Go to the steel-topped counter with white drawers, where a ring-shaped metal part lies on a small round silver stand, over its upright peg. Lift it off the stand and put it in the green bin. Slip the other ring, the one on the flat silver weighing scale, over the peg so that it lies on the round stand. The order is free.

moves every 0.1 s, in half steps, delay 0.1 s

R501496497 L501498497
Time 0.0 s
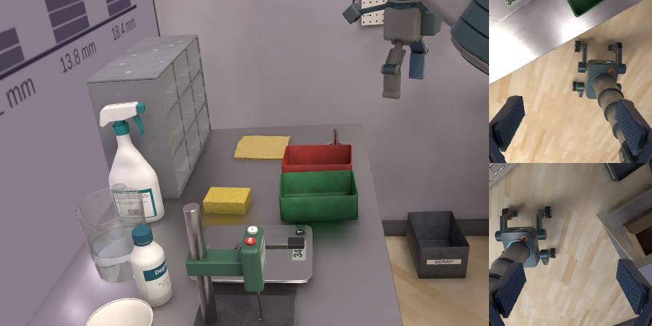C526 R663580582499600500561500579096e742527564 L562568446500600499561500579096e565526367

B505498501
B518495502
B532491504
B542487505
B544486505
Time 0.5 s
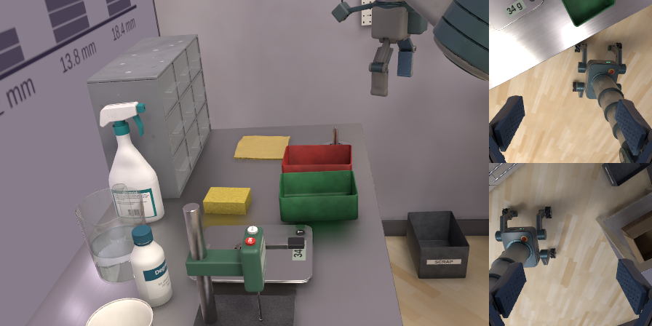C526 R656579589499600501560500580096e736526570 L556568451500600500560500580096e561526372

B539488505
B526493503
hold
hold
hold
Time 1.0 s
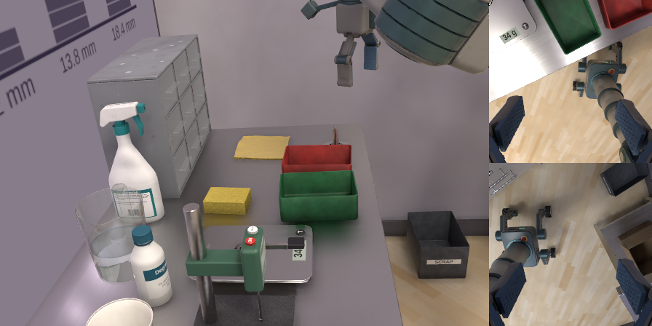C526 R646580604499600499559501580096e725527585 L547568465500600499559501580096e552526385

R496494491
hold
hold
hold
hold
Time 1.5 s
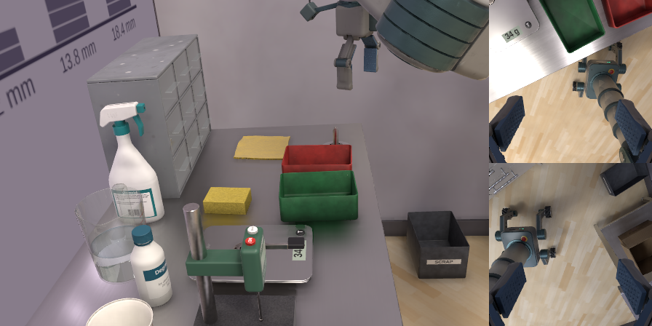C526 R645580602500600500559500580096e724527585 L547568463500600499559500581096e552526384

hold
hold
L499508513
L500516532500500500495
L501526554
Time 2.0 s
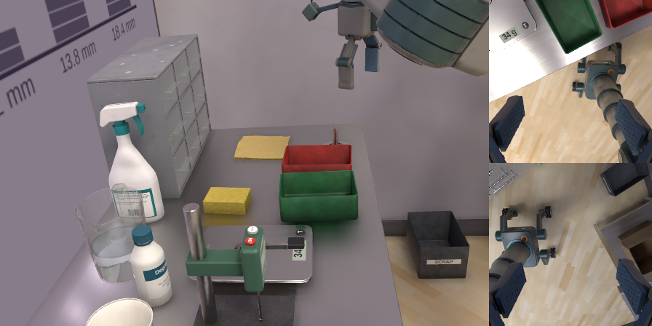C526 R646580602499600500559500580096e725527585 L547569466500600499559501581096e552526386

L501534571502500499492
L501540582e481486579
L504542587503500501495
L503544590
L503544590503500501495
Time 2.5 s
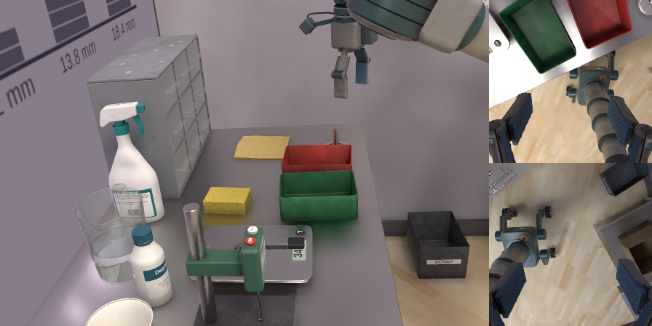C526 R645580602499600500559500580096e724527585 L548580487500600499559501581082e547522404

L503544590
L501546591502500499496e495510597
L500546589
L502546588503500501495
L502546588
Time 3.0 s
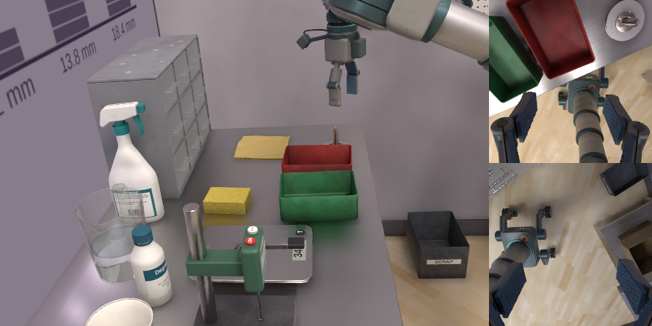C526 R646580602499600500559500580096e725527585 L548593512501600498559501580072e545525431

L499548587503500501495
L501550586
L501552582503500501497
L499550572e523538575
L500546556
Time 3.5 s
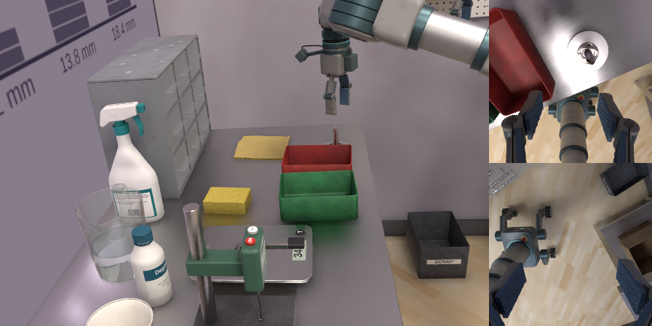C526 R646580602499600500559500580096e724527585 L549608537501600498560501580062e548535456

L500534537
L500524520
L499510507
hold
hold
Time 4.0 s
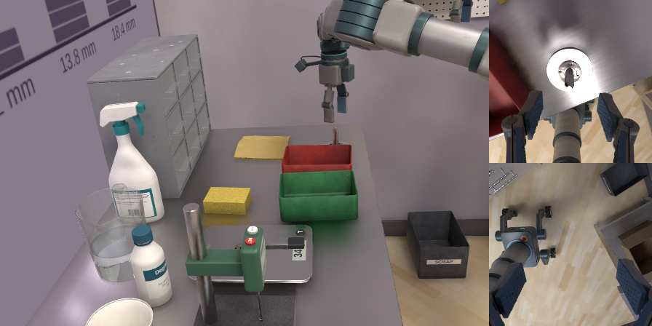C526 R646580602499600500559500580096e724526585 L548615545500600499560501580062e551542466

hold
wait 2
L500496496
L502494495
hold
hold
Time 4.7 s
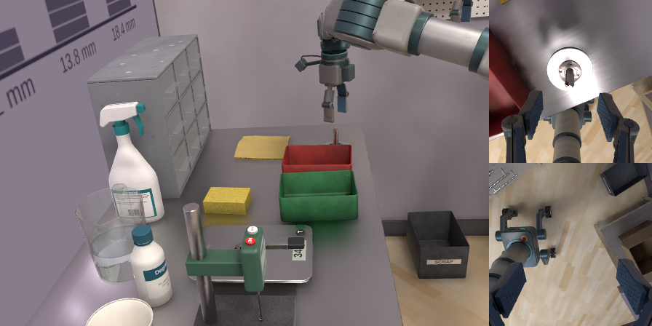C526 R646580602499600500559500580096e724526585 L549615544500600499560500580062e551541466

hold
L498512496
L498528496
L498544496
L497554497
L497554499
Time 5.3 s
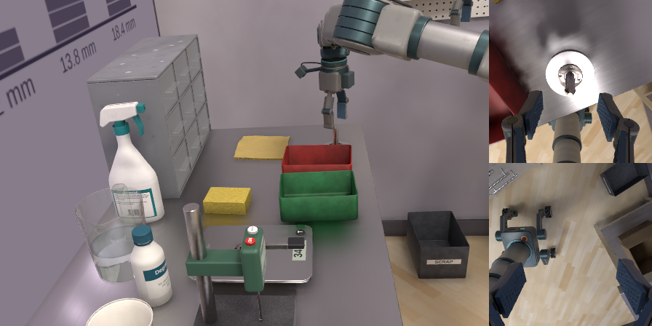C526 R646580602499600500559500580096e724526585 L548621544500600499560500580062e551545466

L499548498503500501500
L500538496
L500528496
L501518497
L501510497
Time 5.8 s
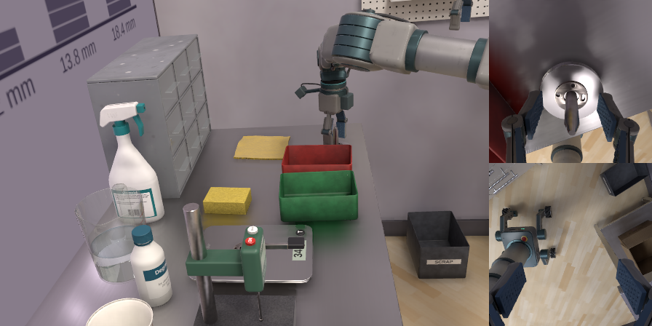C526 R646580602499600500559500580096e725526585 L548634544500600500560500580062e550552468

hold
hold
L500496496500500500460
L500496496500500500460
L501498497500500500460
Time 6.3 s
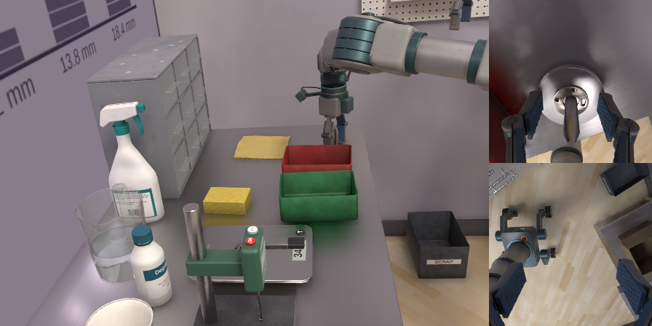C526 R646580602499600500559500580096e725526585 L548636544500600500560500580061e550553468

L501498497500500500460
L501498497500500500490
L501498497500500500490
L501496497500500500490
L501488497
L501478497
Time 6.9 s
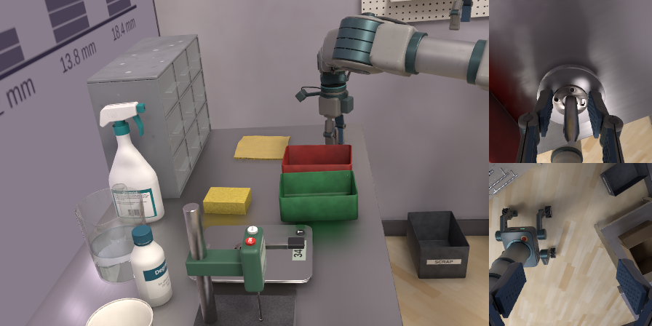C526 R646580602499600500559500580096e724526585 L548635545500600500560500580040e550553468

L500458496
L500440496e505466496
L503430497
L503428497
L501440497
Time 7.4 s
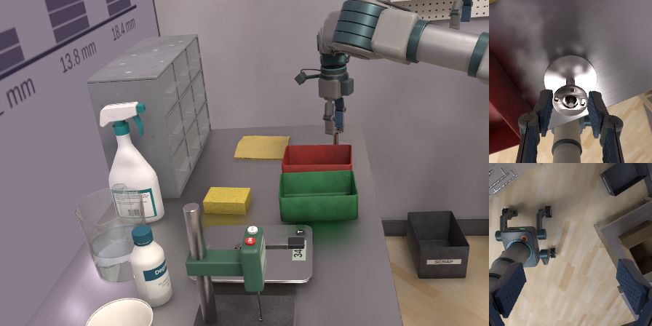C526 R646580602499600500559500580096e725526585 L548622544500600500560500580040e551546467

L500458496
L498478496
L499490498
L501496497
hold
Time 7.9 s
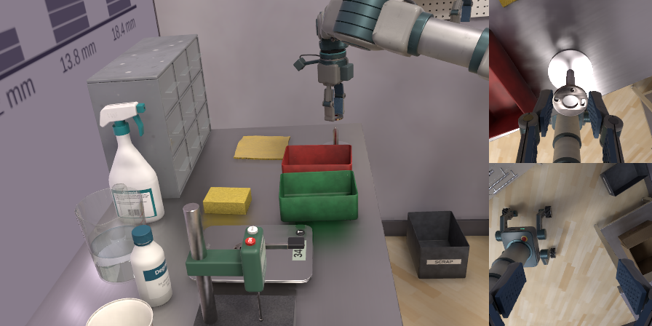C526 R646580602499600500559500580096e724527585 L548615545500600500560500580040e551541466

L500498494
L495496478502502499500
L490496461502506499500
L483496438500512500500
L478498420500514500500e474486437
L473498409500516500500
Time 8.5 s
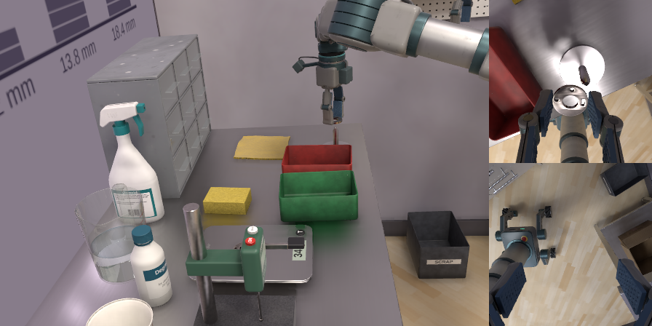C526 R646580602499600500559500580096e724526585 L545615537500600501563500577040e547540458

L470498402500516500500
L470498398497516499500
L470498398497518499500
L471498399498518501500e488500414
L471500399498518501500e494500412
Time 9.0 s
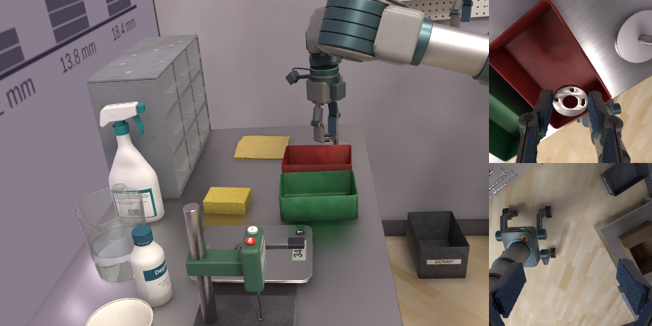C526 R645580602499600500559500580096e725527585 L537615511500600501575499567040e540538433

L471498399499518498500e498504412
L470498402499516498500
L474498411498514501500
L479500424498514501500
L483498444498510501500
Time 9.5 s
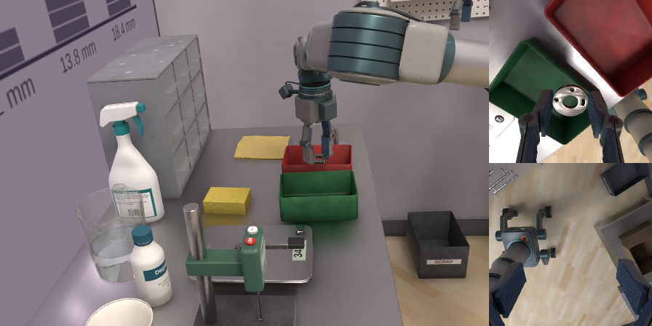C526 R646580602499600500559500580096e725527585 L529615485500600501584499554040e539539407

L489498463498506501500
L495498483
hold
hold
L501496497
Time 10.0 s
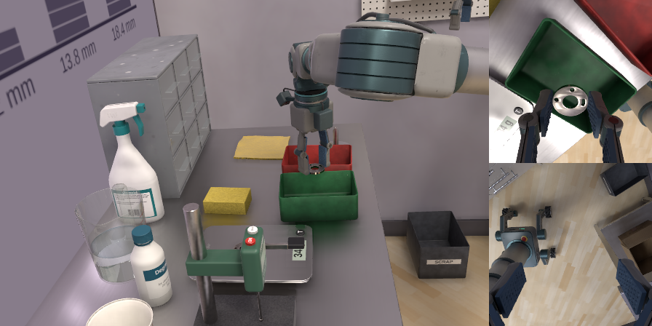C526 R645580602499600500559500580096e725527585 L527615477500600500587500549040e541541400

hold
L501506497
L503522497
L505542496e494514511
L507560495e493518514
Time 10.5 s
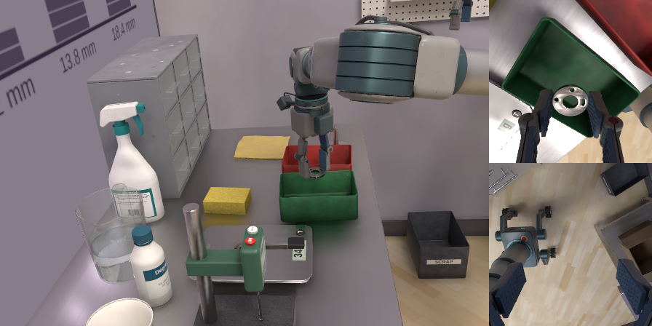C526 R646580602499600500559500580096e725527585 L527619477500600500587500549040e540542400

L505564496e491528510
L504556498e490540508
L501544497e492536508
L501534497e495524504
L501522497
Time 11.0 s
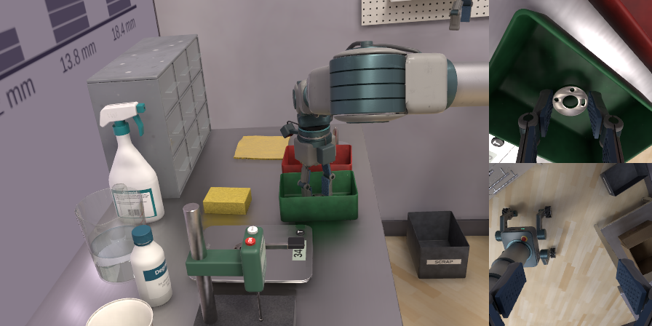C526 R645580602499600500559500580096e725527585 L528635477500600500587500549040e538550402

L501512497
L501504497500500500514
L501500497
hold
hold
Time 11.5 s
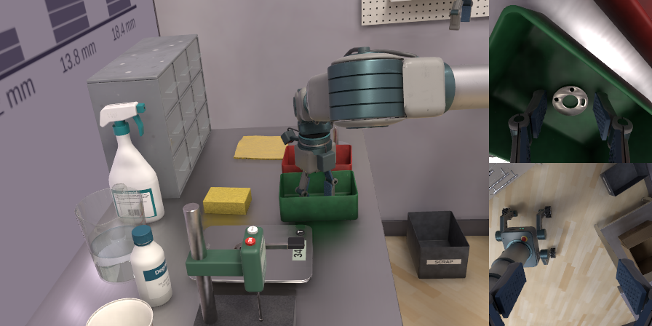C526 R645580602499600500559500580096e725527585 L528638477500600500587500549054e538552403

hold
hold
L501484497
L501466497
L501442497
L500422496
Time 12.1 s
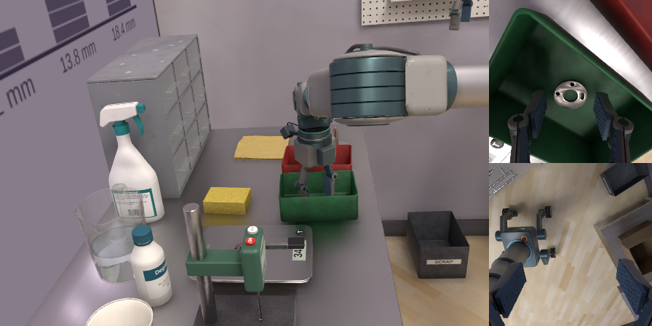C526 R645580602499600500559500580096e725527585 L528633476500600500587500549054e538551402

L490416487
L478422474e511472480
L457444453498490501500
L436468435498478501503
L426488427499470498500
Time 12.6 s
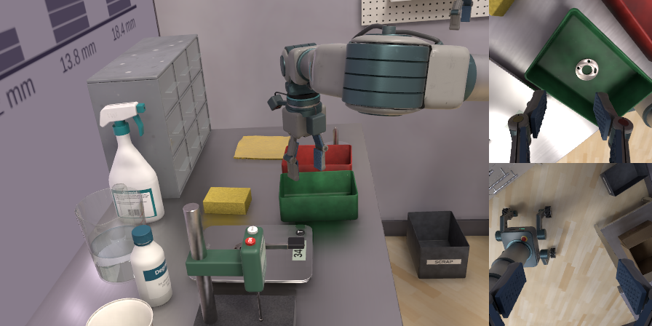C526 R646580602499600500559500580096e725527585 L520614469500600500584500554054e541544394

L425500425500468500503
L425508425500466500500e510510472
L428512426498464501500
L430522430499466503500
L433536433499466503500
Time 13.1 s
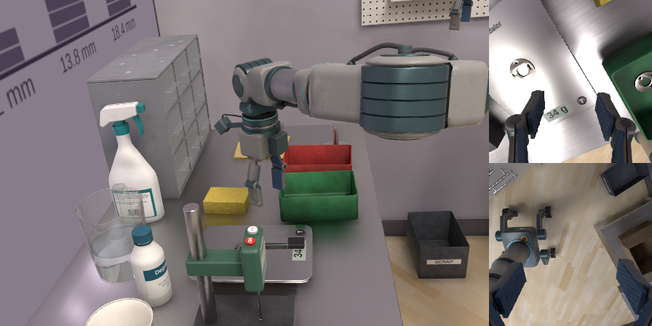C526 R645580602499600500559500580096e725527585 L500616450501600500563500578058e544548385

L445546447500470500503
L462552460500474500500
L477544475499480503500
L488530488499486503500
L496512495
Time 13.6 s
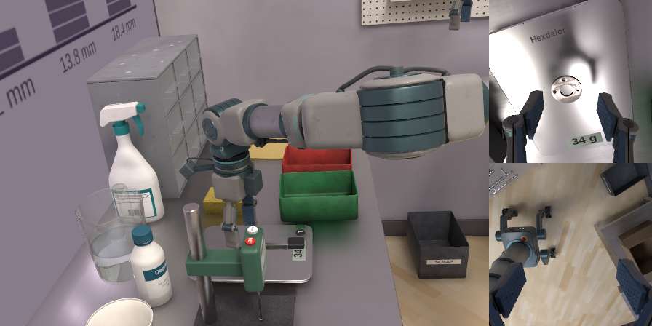C526 R645580602499600500559500580096e725527585 L488628438501600500543500590061e544553384

L502502499
hold
hold
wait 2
L503496501
L503496503
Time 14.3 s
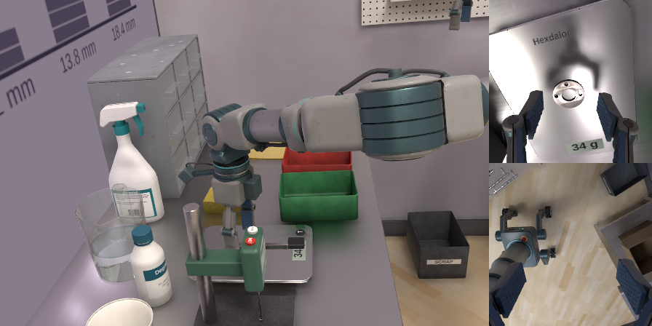C526 R645580602499600500559500580096e725527585 L488630438500600500541500591061e544554384

hold
hold
hold
L504504494
L504510490
L505514491
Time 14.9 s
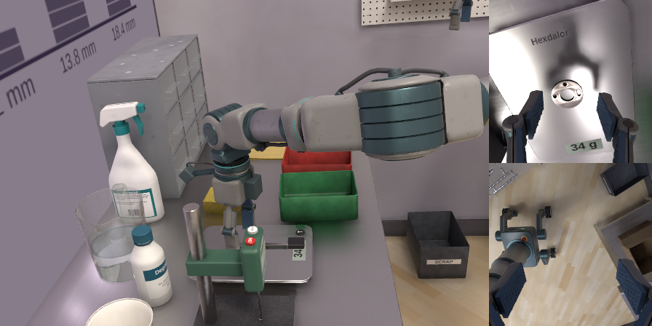C526 R645580602499600500559500580096e725527585 L488630438500600500542500591061e544554384

L503514497
L502510499
L502506499
hold
hold
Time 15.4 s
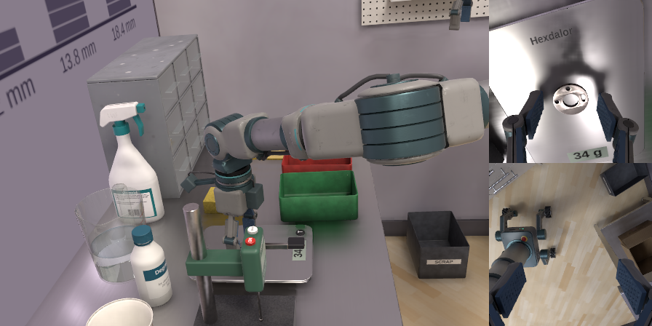C526 R645580602499600500559500580096e725527585 L488634437500600500542500591061e544556384

L502496499500500500460
L502496499500500500460
L503496501500500500460
L502496499500500500460
L502496499501500502490
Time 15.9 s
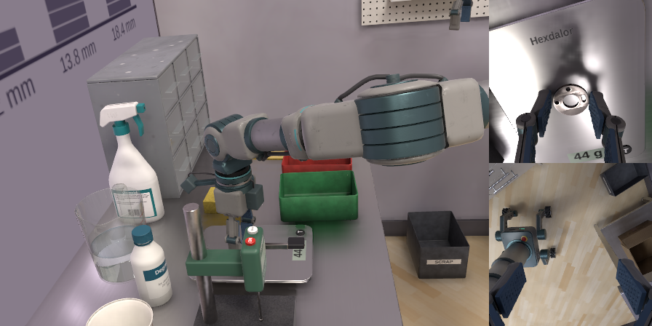C526 R645580602499600500559500580096e725527585 L488634437500600500542500591040e544556384

L502498499501500502490
L504496498500500500490
L504490498
L502482499
L502470499
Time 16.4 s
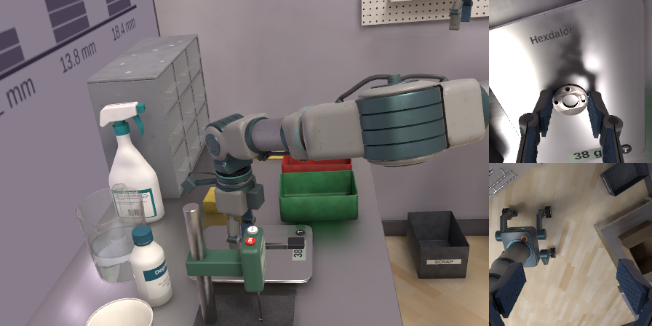C526 R645580602499600500559500580096e725527585 L488634437500600500542500591039e544555384

L502462499
L502474499
hold
hold
L504496498
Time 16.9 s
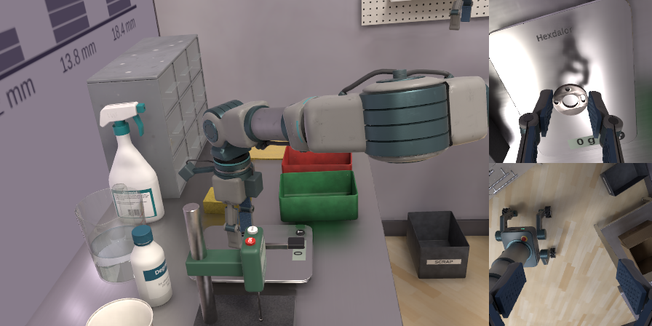C526 R645580602499600500559500580096e725527585 L488628437500600500541500591039e544554383

L504496498
L504486500
L503468503
L510450513
L520438533
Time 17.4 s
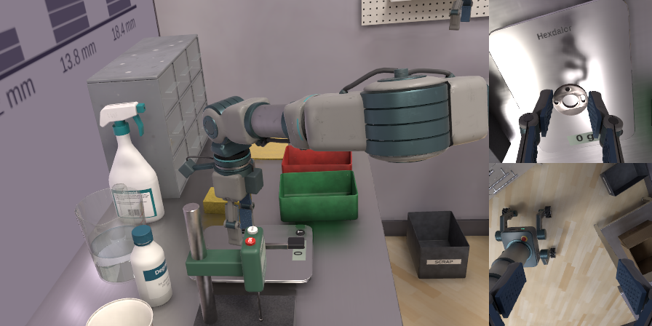C526 R645580602499600500559500580096e725527585 L488625437500600500541500591039e545553382

L534442555
L545458577500502500500
L549478588499504498500
L551492591499506498500
L553498591500506500500
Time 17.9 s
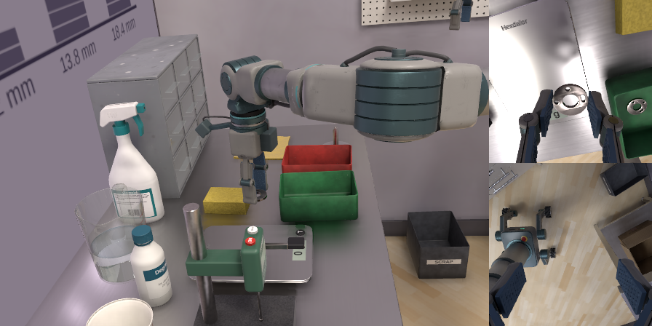C526 R645580602499600500559500580096e725527585 L497613454500600500543500590039e543549388

L553498591502506499500e483488559
L553496591502506499500e486482564
L552498589502506499500
L553498591502506499500
L552498589500506500500
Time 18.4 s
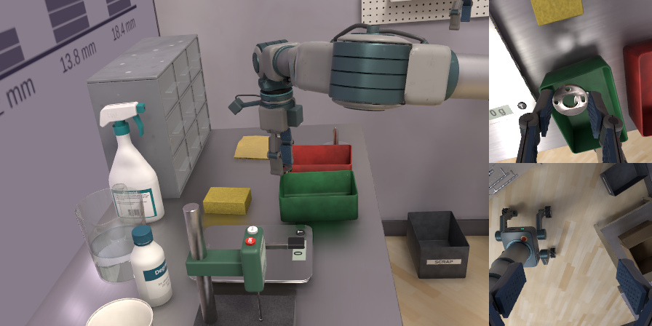C526 R645580602499600500559500580096e725527585 L512614479500600500548500588039e538545405

L552498589500506500500
L552500589502506499500e499494581
L552498589503506501500e503494585
L550498590503506501500e506500588
L550498590502504499500e512502590
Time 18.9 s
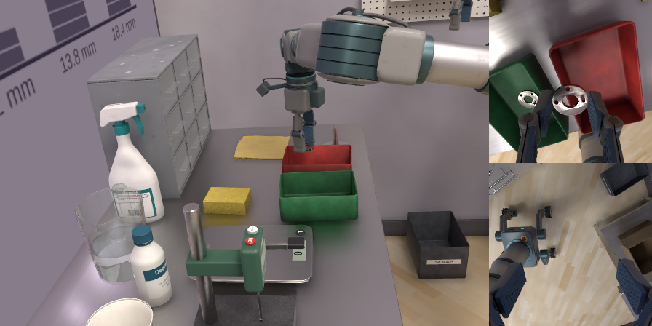C526 R645580602499600500559500580096e725527585 L526614505500600499553501585039e538543427

L552500589502504499500
L551500587503506501500
L551498587501506502500
L547498582500506500500
L541498572502506499500
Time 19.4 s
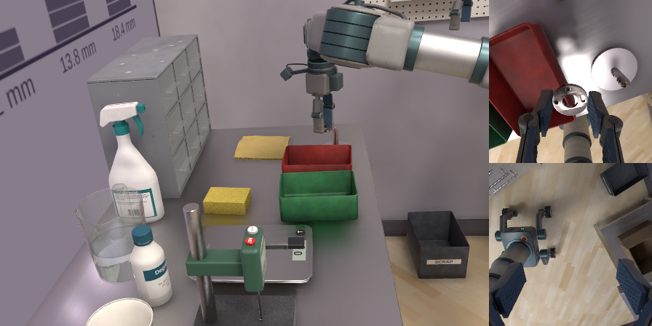C526 R646580602499600500559500580096e725527585 L540615530500600499557501582039e543544451

L534498555
L522496536503502501500
L511496517
L504498505
L501498497
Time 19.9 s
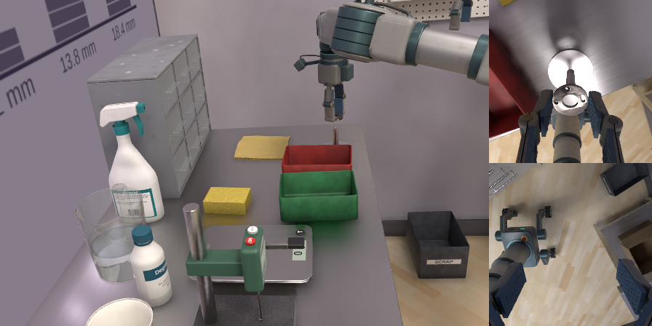C526 R646580602499600500559500580096e724527585 L548615545500600500559500580039e549547465

hold
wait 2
L500496496
L500496494
hold
hold
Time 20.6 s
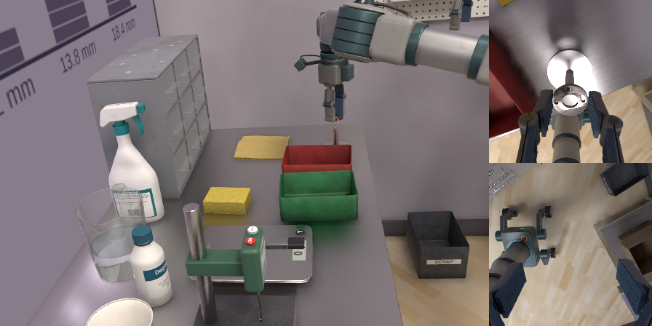C526 R646580602499600500559500580096e724526585 L548615545500600500559500580039e549547465

L500498496
hold
L500500496
L500512496
L501526497
L501528497e505512511
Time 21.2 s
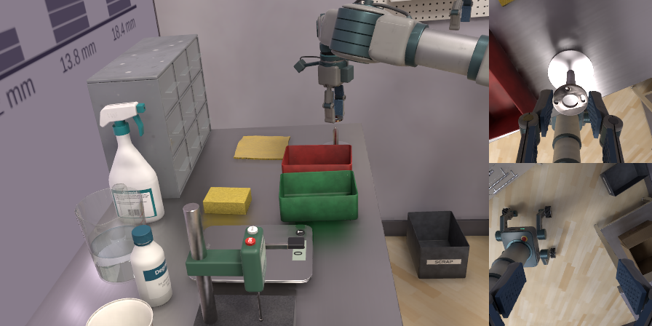C526 R646580602499600500559500580096e725527585 L548617544500600500559500580039e549548464

L501526497
L501526497
L501530497
L500536496
L500540496
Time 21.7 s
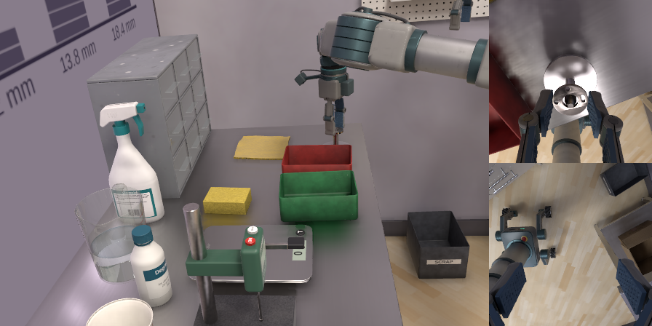C526 R646580602499600500559500580096e725527585 L548625544500600500559500580039e549551466

L501536497
L501528497
L501518497
L500510496
L500502496
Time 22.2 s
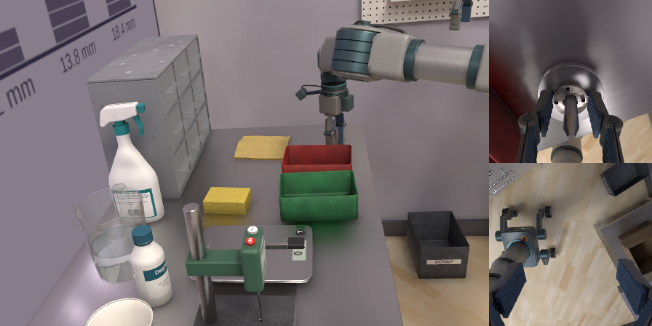C526 R646580602499600500559500580096e725527585 L548635544500600500560500580039e549557467

hold
hold
L501496497500500500519
hold
hold
hold
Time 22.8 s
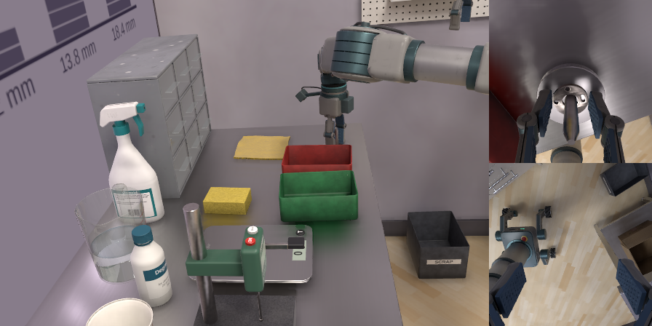C526 R646580602499600500559500580096e725527585 L548636544500600500560500580048e549557467

hold
hold
L500490496
L500478496
L501456497
L501430497
